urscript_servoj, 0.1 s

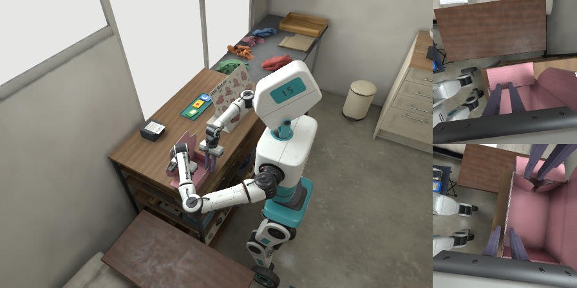R joints 84 15 -94 93 -94 72 -10, 432 48 901, 2 24 -97, 100 -3 1, 25. L joints 77 41 -75 96 82 -96 141, 484 199 938, 0 -2 -100, 100 -4 0, 21. Torso joints 386. Base. Camera -132 949 2232, 34 -60 -73, -89 -45 -4
servoj([1.4683, 0.2581, -1.6353, 1.6242, -1.6406, 1.2514, -0.1744]) # right
rq_move(206) # right
servoj([1.3406, 0.7186, -1.3045, 1.6711, 1.4262, -1.6818, 2.4529]) # left
rq_move(213) # left
set_torso([0.386])
set_base([0.000, 0.000, 0.0000])

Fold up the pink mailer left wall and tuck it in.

servoj([1.4670, 0.2556, -1.6321, 1.6138, -1.6322, 1.2538, -0.1834]) # right
rq_move(255) # right
servoj([1.3382, 0.7227, -1.3135, 1.6810, 1.4088, -1.6850, 2.4586]) # left
rq_move(215) # left
set_torso([0.385])
set_base([0.000, 0.000, -0.0005])
